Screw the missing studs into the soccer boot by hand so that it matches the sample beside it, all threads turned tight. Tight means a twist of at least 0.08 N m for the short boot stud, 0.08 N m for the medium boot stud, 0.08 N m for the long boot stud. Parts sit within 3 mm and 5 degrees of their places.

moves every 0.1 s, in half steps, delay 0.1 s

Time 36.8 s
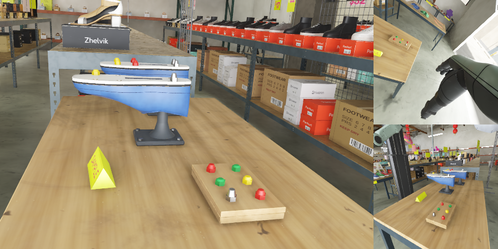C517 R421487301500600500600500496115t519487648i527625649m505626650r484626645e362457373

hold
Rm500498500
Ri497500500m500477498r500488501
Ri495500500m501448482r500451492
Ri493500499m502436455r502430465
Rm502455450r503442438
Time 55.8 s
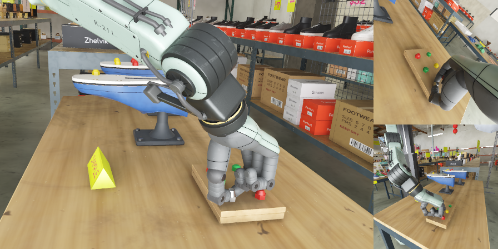C517 R524568376500600500572500569003t522539629i525569632m508553589r487548580e437470381

Rt500503497i500496497m500500497r500500497
Rt501505497i501494496m500500496r500500496
Ri501495497
R500498500t501507498i501494497m500500496r500500497
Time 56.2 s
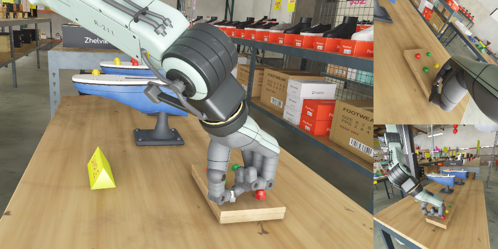C517 R524568376500600500572500569003t522539628i524569631m508553586r487549577e438470381

R500494500m500500496r500500497
R500486500m500500496r500500497
R500476500m500500496r500501497
R500466500i501493497m500500496r500501497
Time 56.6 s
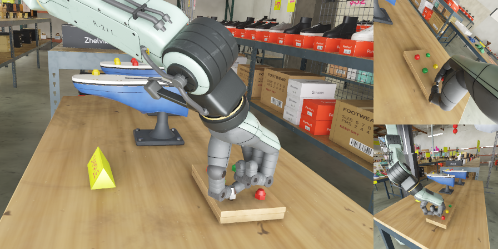C517 R525566376500600500572500569003t523539629i524569631m508553582r487549573e436472382

R498454500500498502500
R500440502500496502500m500500497r500501497
R500424506500494500500
R496414510500494500500m500501498r500501498
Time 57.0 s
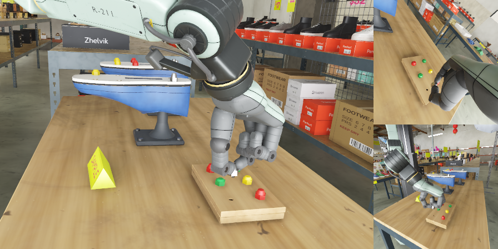C517 R524554376500600500571500571003t523539629i524568631m508553577r487550569e431478385

R494410522500494500500
R489412536500494502500r500501499
R483420552502494502500
R479434566502494502500
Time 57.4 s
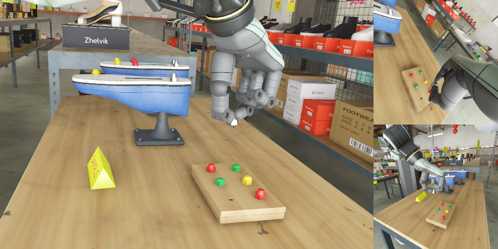C517 R522535382500600499567501574003t523539629i524568631m508554576r487551568e427483388

R475450580502494502500
R470466590502494502500
R468482593500494502500
R468492595500494500500
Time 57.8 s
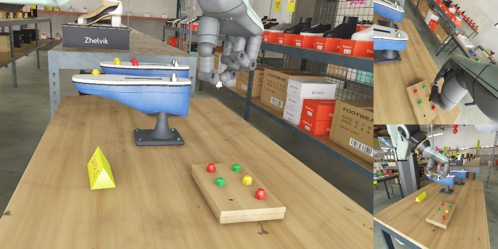C517 R516525400500600499564501577003t523539629i524568631m508554576r487551568e422488396

R468498595502494500500
R466500595502494502500
R466500595502494502500
R466500595502494500500
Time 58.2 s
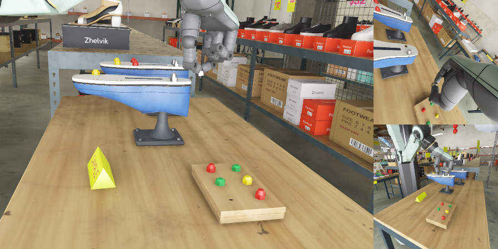C517 R509524421500600499561501579003t523539629i524568631m508554576r487551568e415494405

R468500593502494500500
R468500593502494500500
R468500595502494500500t500505497i501495497
R468500593500494500500t500504498i501497498
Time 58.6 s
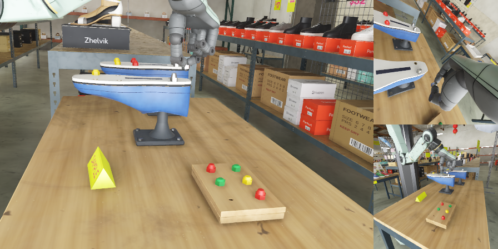C517 R502524443500600500557500582003t523539629i524568631m508554576r487551568e409497413

R471500586500494500500t500503498m500500501r500500501
R475500574502494500500m500500503r500499502
R479506554m500499503r500499503
R485510536502498500500
